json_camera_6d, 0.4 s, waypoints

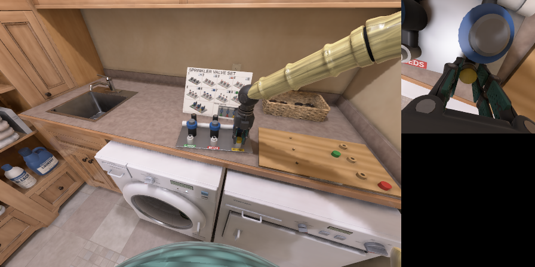R 194 25 737, 0 77 64, 99 8 -8, 29. Base. Camera 557, 0 -76 -65
{"arm": {"position": [0.194, 0.025, 0.737], "rotation": [0.114, -0.633, 0.766, 0.993, 0.076, -0.085], "gripper": 0.029}, "base": [0.000, 0.000, 0.000]}

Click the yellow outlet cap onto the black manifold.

{"arm": {"position": [0.194, 0.023, 0.736], "rotation": [0.114, -0.636, 0.763, 0.993, 0.075, -0.086], "gripper": 0.040}, "base": [0.000, 0.000, 0.000]}
